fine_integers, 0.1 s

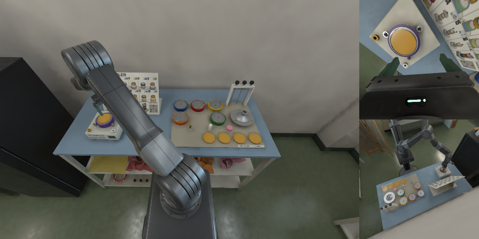R 543 450 934, 0 0 -100, 82 -58 0, 110. Base. Head 1 49. Camera -91 4 1571, 65 1 -76, 2 -100 0
54292,44992,93445,-27877,-14413,29,11000,0,0,0,179,8593

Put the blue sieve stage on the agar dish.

56418,40033,93945,-27904,-14413,62,11000,1,6,2,159,8593
